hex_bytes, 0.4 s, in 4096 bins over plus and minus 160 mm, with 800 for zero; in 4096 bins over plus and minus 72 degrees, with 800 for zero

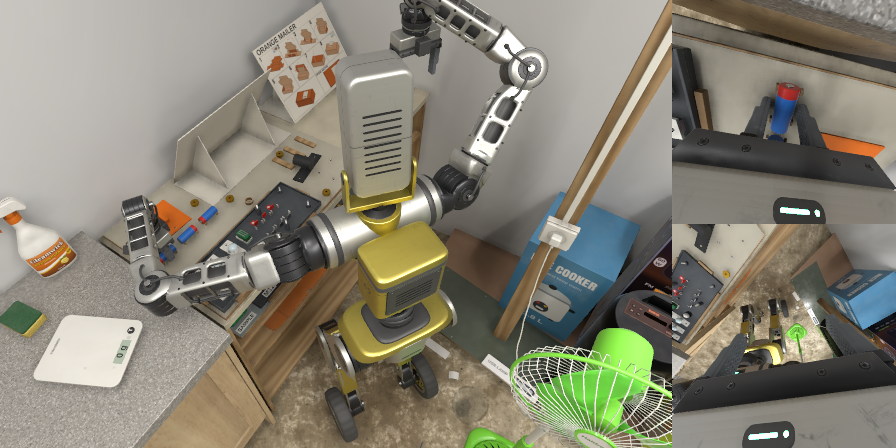R 156 650 987, 0 100 0, 90 0 43, 110. L -571 1059 749, 0 100 0, -82 0 57, 37. Base. Camera 1088, -4 78 62, 100 6 0

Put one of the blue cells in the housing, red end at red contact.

8008008008008008000007FF7FF7C4800800800FFF800800800
